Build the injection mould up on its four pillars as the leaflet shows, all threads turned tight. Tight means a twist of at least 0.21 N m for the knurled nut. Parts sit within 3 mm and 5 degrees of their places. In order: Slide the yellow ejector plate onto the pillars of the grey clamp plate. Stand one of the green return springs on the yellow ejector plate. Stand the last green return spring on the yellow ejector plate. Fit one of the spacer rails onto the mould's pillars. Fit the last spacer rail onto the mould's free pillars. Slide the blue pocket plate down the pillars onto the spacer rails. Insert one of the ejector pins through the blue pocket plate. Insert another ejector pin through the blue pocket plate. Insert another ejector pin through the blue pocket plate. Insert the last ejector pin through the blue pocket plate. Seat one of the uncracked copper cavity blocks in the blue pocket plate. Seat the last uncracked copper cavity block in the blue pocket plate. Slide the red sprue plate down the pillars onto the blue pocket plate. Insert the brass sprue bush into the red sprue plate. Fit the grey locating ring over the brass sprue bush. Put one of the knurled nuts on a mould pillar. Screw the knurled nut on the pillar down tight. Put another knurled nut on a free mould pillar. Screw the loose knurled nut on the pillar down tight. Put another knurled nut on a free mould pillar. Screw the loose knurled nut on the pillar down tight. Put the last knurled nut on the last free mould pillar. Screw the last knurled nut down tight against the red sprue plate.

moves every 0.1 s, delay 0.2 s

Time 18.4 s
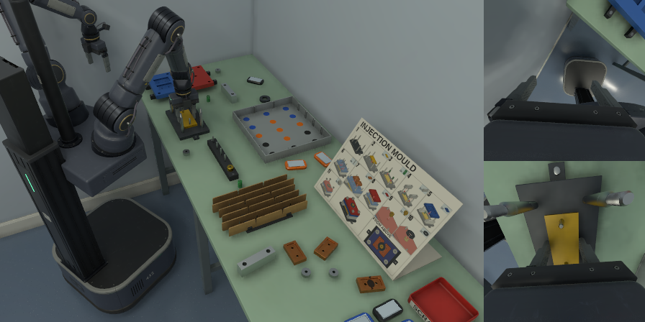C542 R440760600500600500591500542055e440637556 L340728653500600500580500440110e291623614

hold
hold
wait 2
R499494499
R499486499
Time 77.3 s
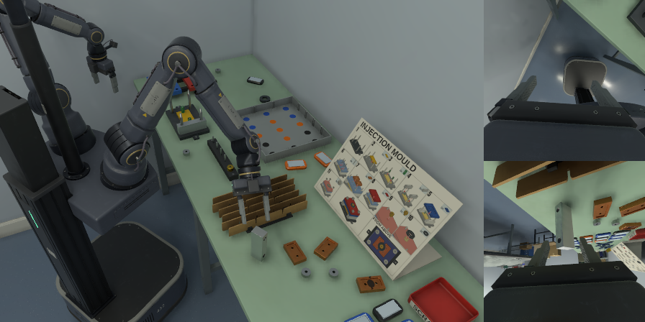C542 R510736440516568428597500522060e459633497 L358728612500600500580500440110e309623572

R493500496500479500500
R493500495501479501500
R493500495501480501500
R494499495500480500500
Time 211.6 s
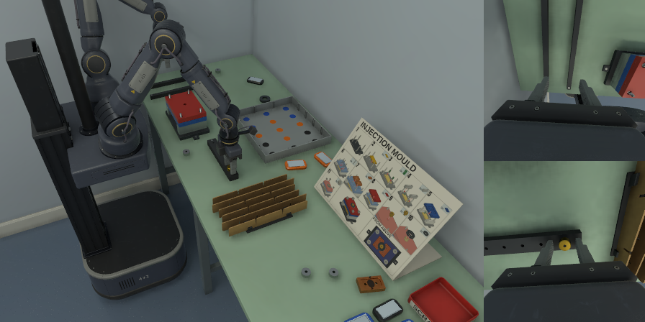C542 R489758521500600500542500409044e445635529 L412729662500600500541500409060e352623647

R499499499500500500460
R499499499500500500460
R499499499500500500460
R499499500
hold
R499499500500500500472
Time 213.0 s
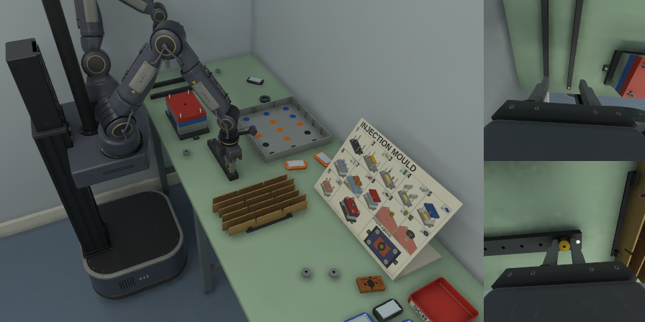C542 R489759521500600500542500409023e445635529 L412729662500600500541500409060e352623647

R498471502
R496464505e474483501
R490462515
R482466527
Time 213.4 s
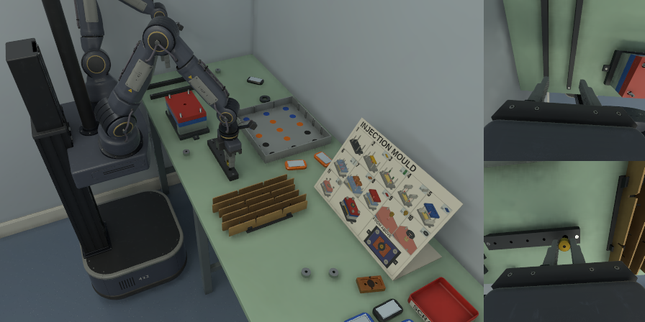C542 R488750522500600500542500409023e440632528 L412729662500600500541500409060e352623647

R474474539
R469481547
R467484551
R465484554
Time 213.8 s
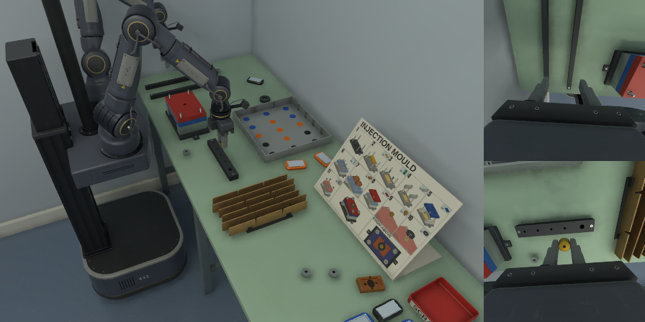C542 R480737534500600500542500409023e426624529 L412729662500600500541500409060e352623647

R465484554e473493511
R464485553e475495514
R464486555
R465489554
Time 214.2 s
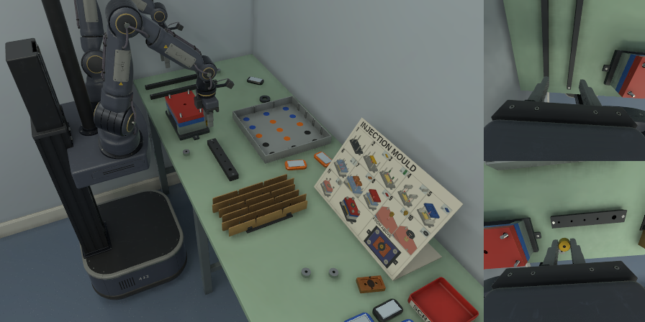C542 R466731557500600500542500409023e414620532 L412729662500600500541500409060e352623647

R465492554
R464494555
R467497550
R470499545
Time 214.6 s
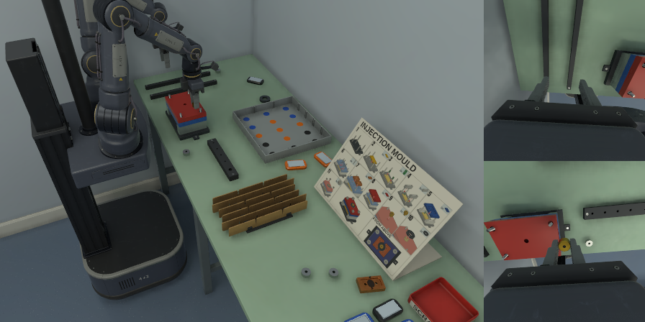C542 R452727580500600499542499409023e405619540 L412729662500600500541500409060e352623647

R477504535e488506525
R483509526
R491514515
R496515506
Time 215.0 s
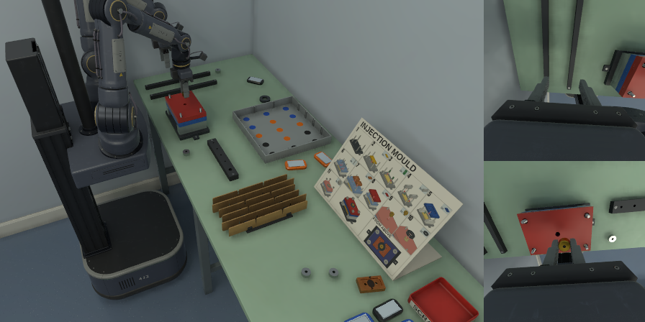C542 R441728598500600500542500409023e399621551 L412729662500600500541500409060e352623647

R499510500
hold
hold
hold
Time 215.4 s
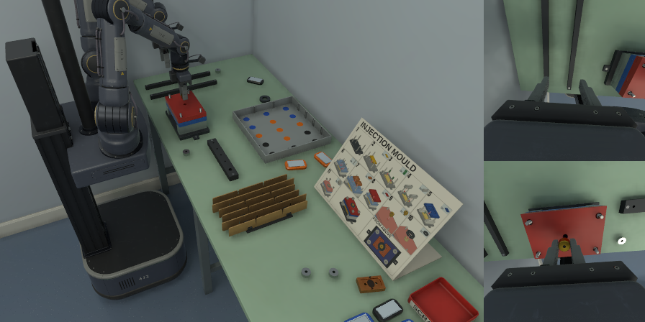C542 R440733601500600500542500409023e399623556 L412729662500600500541500409060e352623647

hold
hold
R500499498
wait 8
R500506498
R500513498
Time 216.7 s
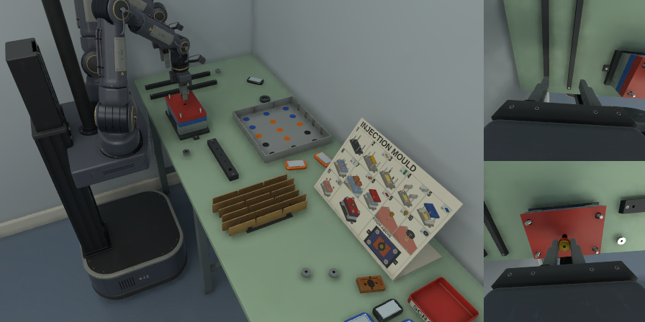C542 R440733600500600500542500409023e399623556 L412729662500600500541500409060e352623647

R500515499
R500513499
hold
hold
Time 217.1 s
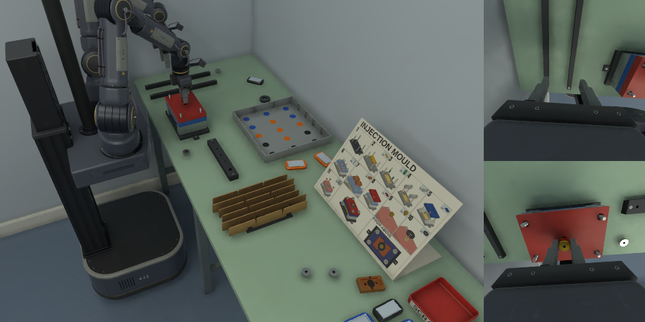C542 R440737600500600500542500409023e401625559 L412729662500600500541500409060e352623647

R499499499
hold
R500500499
R500503499
R500505499
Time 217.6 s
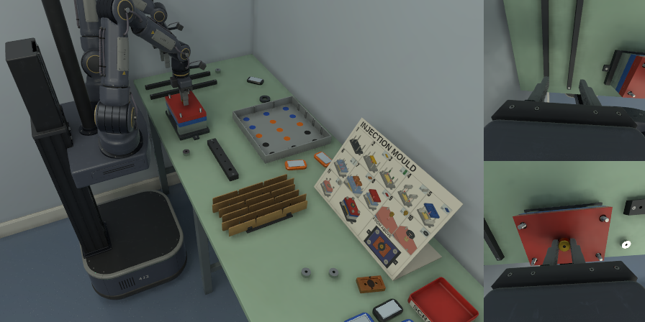C542 R440739600500600500542500409023e401625560 L412729662500600500541500409060e352623647

R499504499
hold
hold
R500500499500500500513
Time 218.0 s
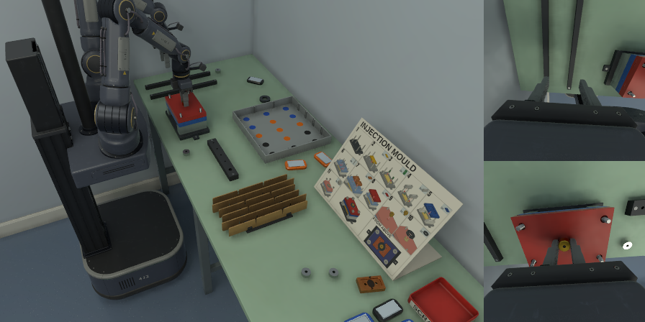C542 R440741600500600500542500409023e402626561 L412729662500600500541500409060e352623647

hold
hold
hold
hold
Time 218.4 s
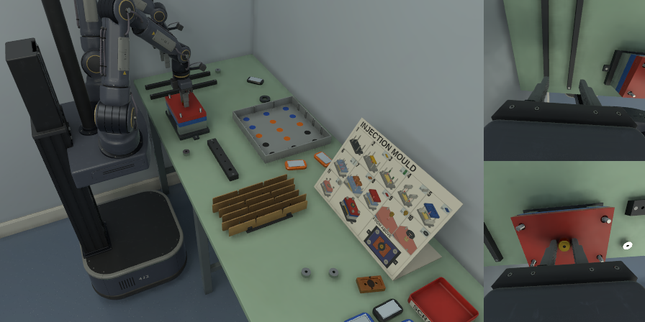C542 R440741600500600500542500409035e402626561 L412729662500600500541500409060e352623647

hold
R499495498 L504500498500500499512
R499488498 L511500497501500498500
R501480495 L521500496502500498500
R505473489 L532500494502500497500
R510475477 L543501492502500495500
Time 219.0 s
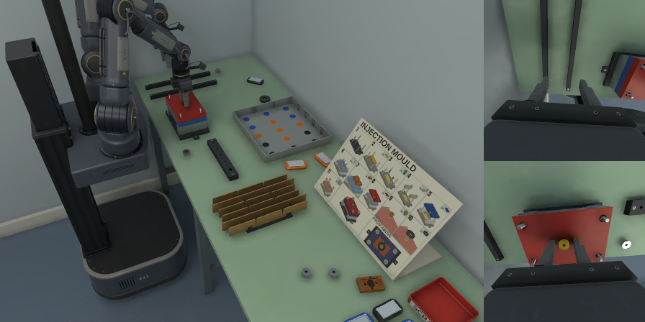C542 R440739600500600500542500409036e401625560 L414729662501600500541500409060e353623647

R515483465 L552502491503500493500
R520491453 L559502490504500493500
R524494445e509493466 L563502490504500492500
R526495442 L564502490504500492500
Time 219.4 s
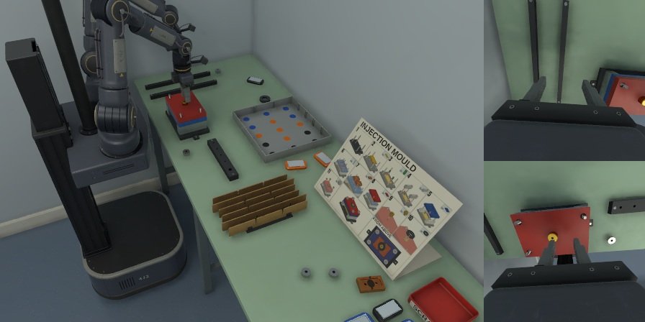C542 R444729592500600500542500409036e401621548 L431730659507600503541500409072e365624649

R527495440 L565501490504500492500
R527495439 L566501490504500491500
R526496440 L565502490503500491500
R527495439499501499500 L566502490503499491500
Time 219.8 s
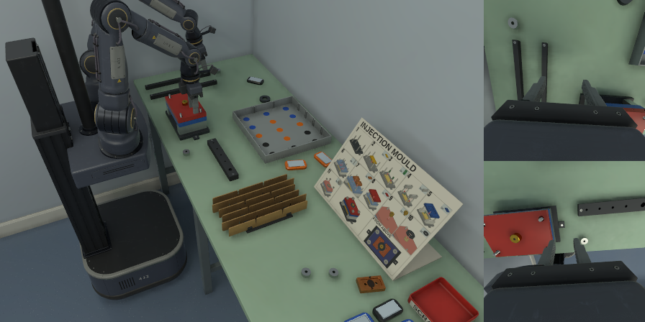C542 R454727568500600501542501409036e406618532 L459731655518598509541501409072e383629647

R527495440 L566502490504499492500
R526495443e505503481 L566501491504500492500
R524495447e506502489 L566501491504500491500
R520497456e508502496 L564502492504500491500
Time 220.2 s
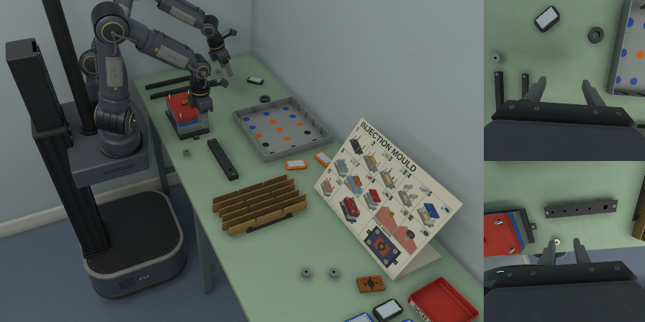C542 R465725544500600501541501409036e409619517 L486732651528595513542500409072e401637642

R515501465e509502503 L559503492504500492500
R510506477e511502509 L551508493503500493500
R505511488 L540516495502500494500
R501511496 L525522498
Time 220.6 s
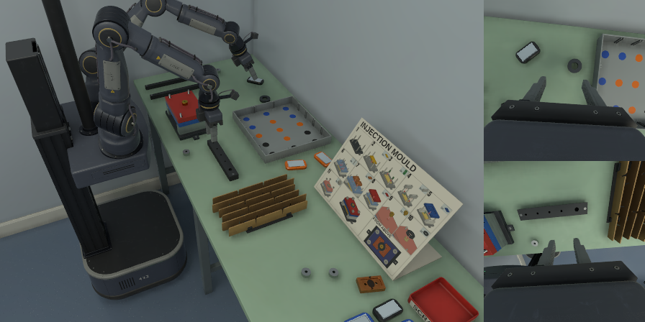C542 R474725524500600501541501409036e411620514 L513733646538591518542500409072e417651636

L512523500501500498500
L504519501
L500515501
L499511501
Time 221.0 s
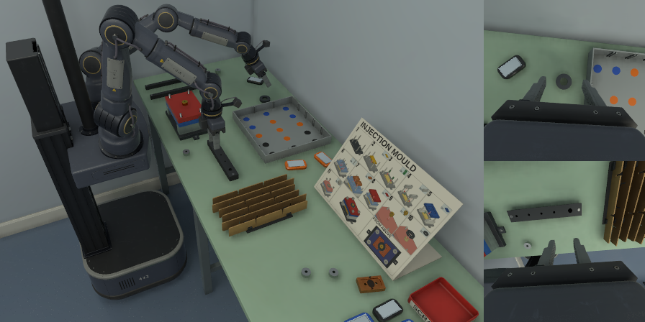C542 R475729521500600500541500409036e415620517 L525742644543588520542500409072e426663632

L498506501
L498502501
hold
L499500500
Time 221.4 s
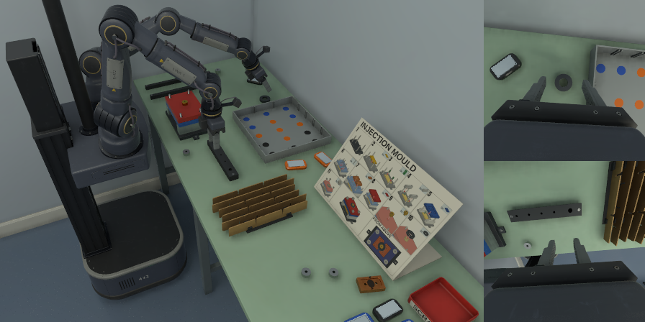C542 R475729521500600500541500409036e414620517 L525747644543588520542500409072e427665632

hold
hold
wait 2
R498499502 L498498501
hold
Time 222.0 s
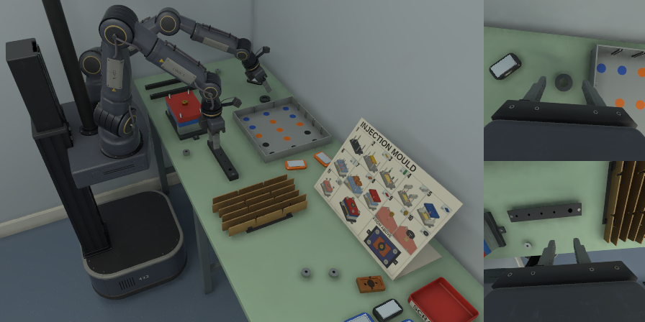C542 R475729521500600500541500409036e414620517 L525747644543588520542500409072e427666632

hold
hold
L499506500
L499513500
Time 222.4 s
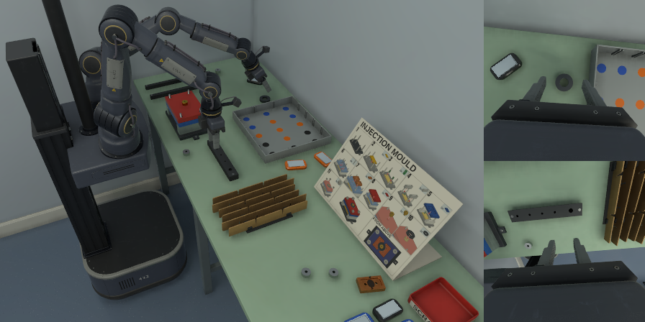C542 R475729522500600500541500409036e414620517 L525747645543588520542500409072e427665632

L500520500
L500523500
L499524500
L499522500500500499500
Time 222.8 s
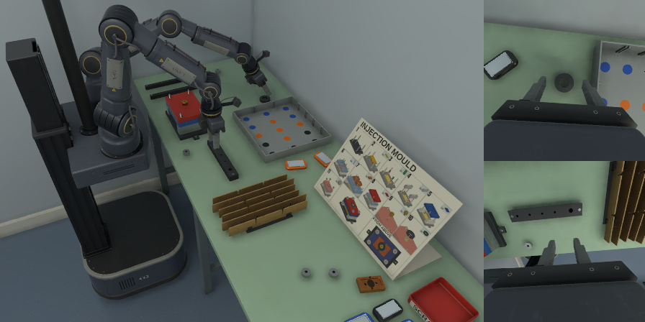C542 R475729522500600500541500409036e414620517 L525753644543588520542500409072e428668632

L499517500
L499513500
L499507500
hold
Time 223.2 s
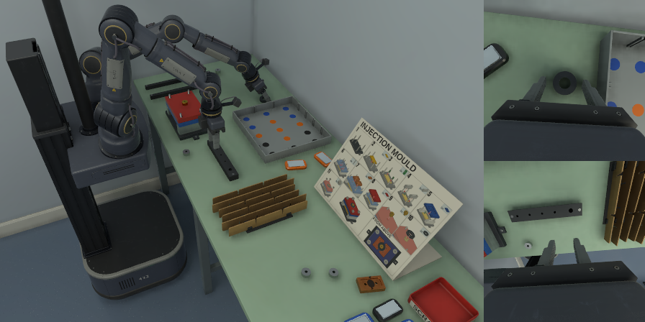C542 R475729522500600500541500409036e414620517 L525762644544588520542500409072e430673631

hold
L499499500500500500460
L499499500500500500460
L499499500500500500460
hold
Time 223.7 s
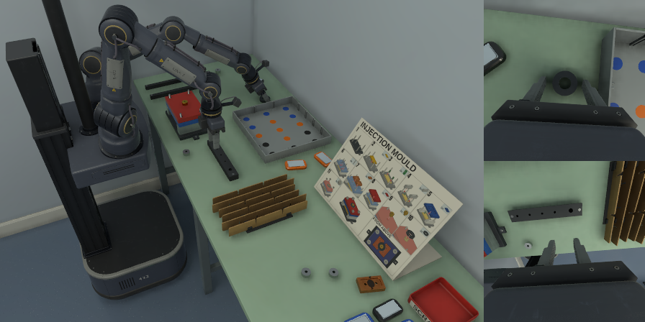C542 R475729522500600500541500409036e414620517 L526763644544588520542500409072e431674631

L499499500500500500460
L498499500500500500490
L498499500500500500490
L499499500500500500490
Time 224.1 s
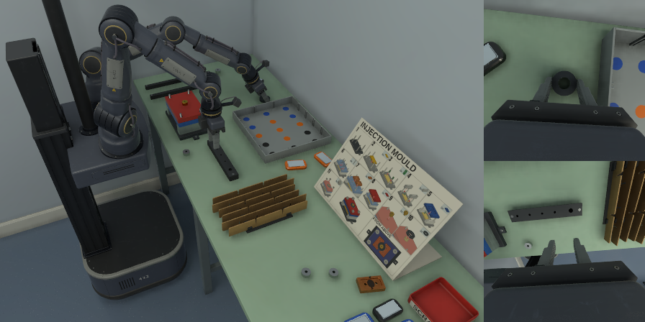C542 R475729522500600500541500409036e414620517 L526763644544588520542500409049e431674631

hold
hold
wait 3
L499491500
L499482500
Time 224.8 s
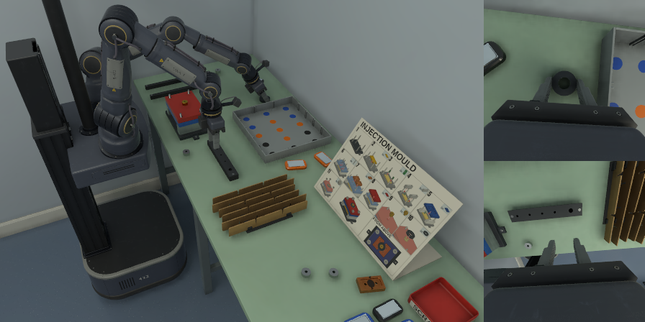C542 R475729522500600500541500409036e414620517 L526763644544588520542500409049e431674631

L499469500
L498461500
L498451500
L495447499
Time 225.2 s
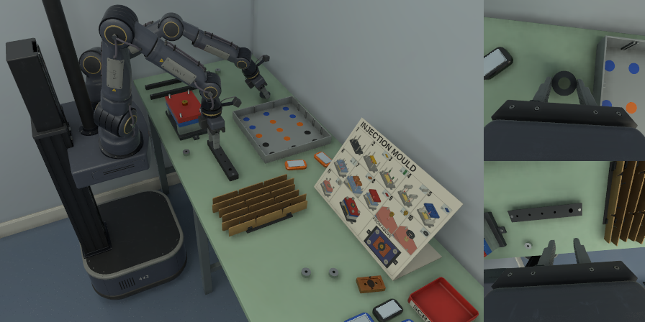C542 R475729522500600500541500409036e414620517 L526755644544588520542500409049e429671631

L487451494
L477459488
L463469481
L452478475e465456492
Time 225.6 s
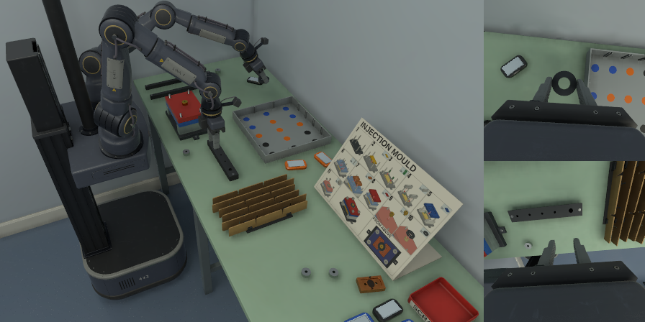C542 R475729522500600500541500409036e414620517 L522735643544588520542500409049e424659631

L445484472e462458490
L444485471e461462488
L443485470e460465486
L441485469e457469487
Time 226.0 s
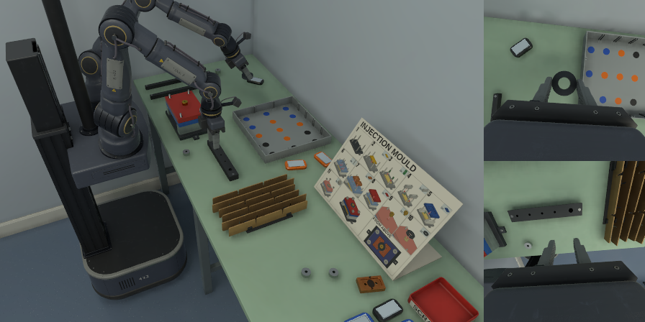C542 R475729521500600500541500409036e414620517 L503726633544587520542500409049e409640628

L442486471
L442487471
L441489469
L442493470
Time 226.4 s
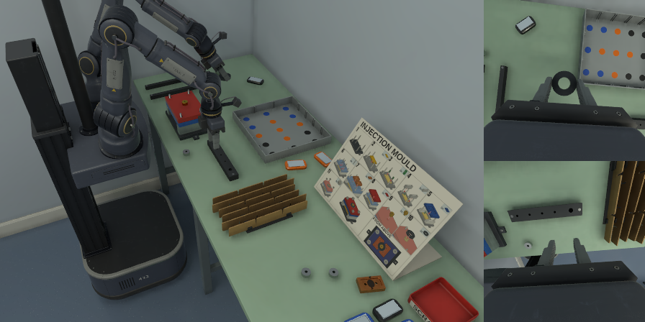C542 R475729522500600500541500409036e414620517 L479720620544587520542500409049e391627623

L442496470
L444499471
L452506475
L462515481
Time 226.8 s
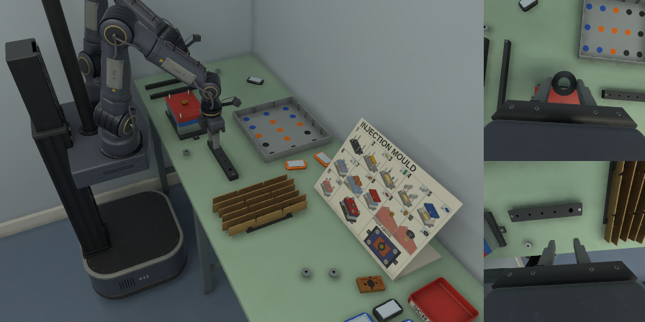C542 R475729522500600500541500409036e414620517 L454717608544587520542499409049e372620620

L476525487
L486529493
L493526497
L497520499
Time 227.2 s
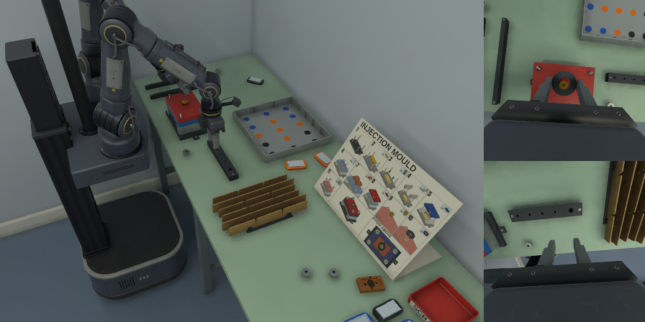C542 R475729522500600500541500409036e415620517 L441725601544588520542500409049e366618617

L499510500
hold
hold
hold
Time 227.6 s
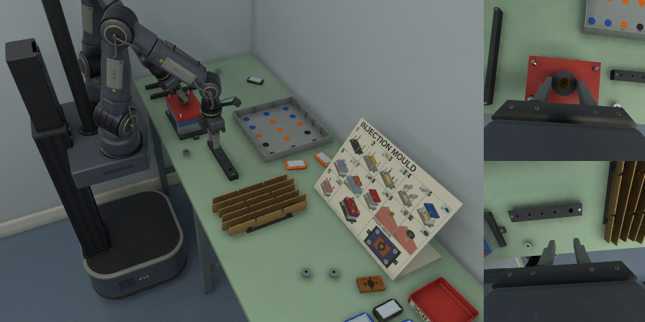C542 R475729521500600500541500409036e414620517 L440732600544588520542500409049e371619610

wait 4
L499504500
L500509500
L500512500
L499512500
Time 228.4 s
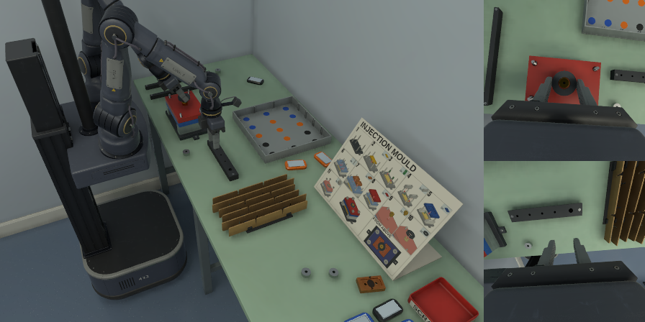C542 R475729522500600500541500409036e414620517 L440733601544588520542500409049e371619610

L498511500
L498510500
hold
L499501500
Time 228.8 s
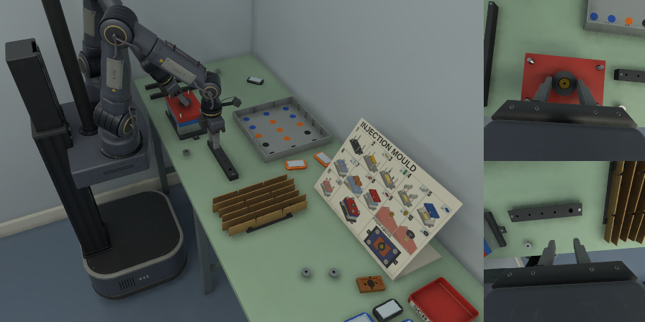C542 R475729522500600500541500409036e414620517 L440738601544588520542500409049e375621604

hold
hold
L499500501500500500513
hold
hold
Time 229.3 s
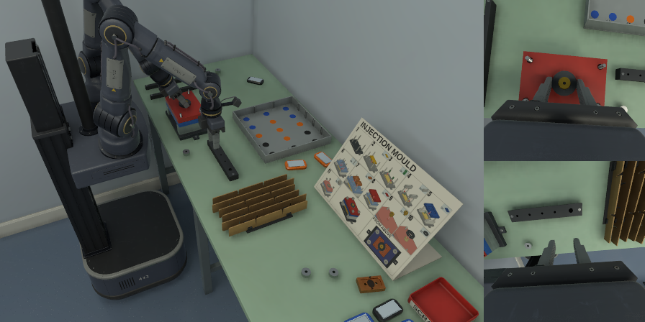C542 R475729521500600500541500409036e414620517 L440739600544588520542500409049e375622602

L499500500
hold
hold
L499495500
L499488500
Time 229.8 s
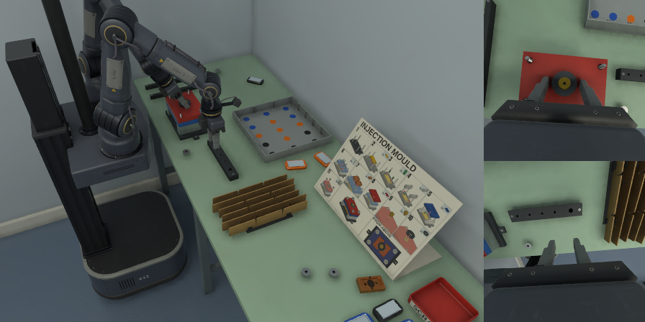C542 R475729522500600500541500409036e414620517 L440740600543588520542500409062e376622602

L499478501
L499468501
L500462506
L502463513500500502500
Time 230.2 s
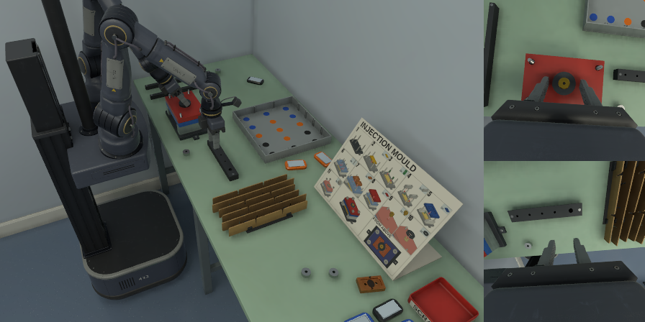C542 R475729521500600500541500409036e414620517 L440735600544588520542500409062e373620607

L505472524499500503486
L508483534498500504500
L510493545497500505500
L511498550497500506500
